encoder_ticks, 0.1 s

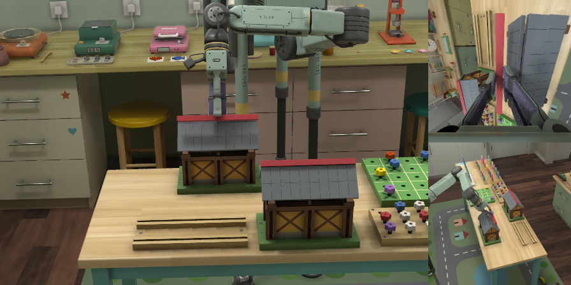R joints -3 110 77 113 101 93 1, 580 -414 217, 52 -22 -83, -77 31 -56, 13. Torso joints 586. Base. Camera 2033 -976 831, -85 32 -41, 37 93 -3
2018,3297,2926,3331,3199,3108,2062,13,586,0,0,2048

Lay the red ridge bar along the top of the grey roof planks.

2015,3323,2923,3409,3259,3128,1982,0,586,0,0,2048
